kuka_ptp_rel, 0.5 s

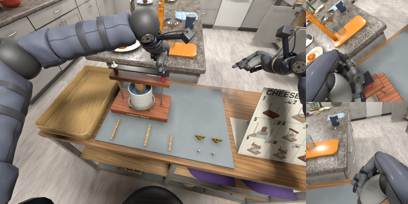R joints 30 49 -5 110 52 -74 68, 598 -321 269, 36 59 -72, 85 -52 0, 0, tips 21 44 80, 17 47 124, 6 43 75, -10 40 66, -22 39 60. L joints 95 22 -82 100 65 -78 66, 557 -21 279, -1 -8 -100, -97 26 -1, 10, tips 17 -29 107, 18 -63 108, 6 -45 63, -10 -43 56, -22 -42 51. Torso joints 692. Base. Head 2 51. Camera 127 3 598, 63 2 -77, 4 -100 0

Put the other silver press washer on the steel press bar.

L: PTP_REL {A1 -0.61, A2 0.21, A3 -0.31, A4 0.31, A5 -0.67, A6 0.38, A7 0.22}
L: GRIP(0.0)
